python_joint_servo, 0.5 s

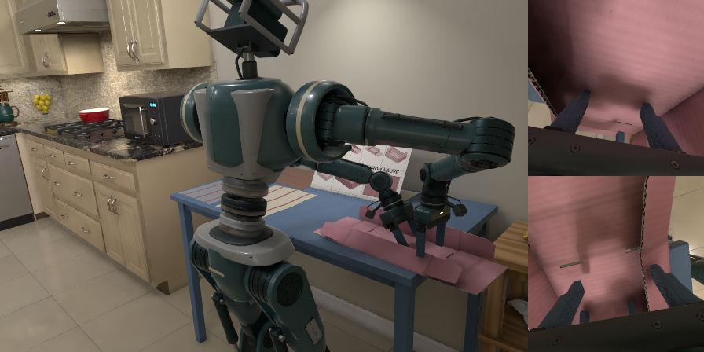R joints 73 70 -106 112 73 -65 -39, 354 -331 843, -4 0 -100, -100 8 4, 92. L joints 57 -17 -93 51 77 -46 -29, 388 -265 818, -3 -55 -84, 100 -7 0, 70. Torso joints 455. Base. Camera -672 -778 1374, 65 70 -28, 72 -69 -7
right.servo_j([1.281, 1.217, -1.845, 1.950, 1.279, -1.138, -0.685])
right.gripper.move(0.092)
left.servo_j([1.001, -0.300, -1.632, 0.892, 1.344, -0.799, -0.505])
left.gripper.move(0.070)
torso.move(0.455)
base.move(0.000, 0.000, 0.000)

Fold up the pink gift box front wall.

right.servo_j([1.268, 1.214, -1.849, 1.941, 1.244, -1.104, -0.673])
right.gripper.move(0.090)
left.servo_j([0.992, -0.309, -1.638, 0.870, 1.350, -0.808, -0.518])
torso.move(0.453)
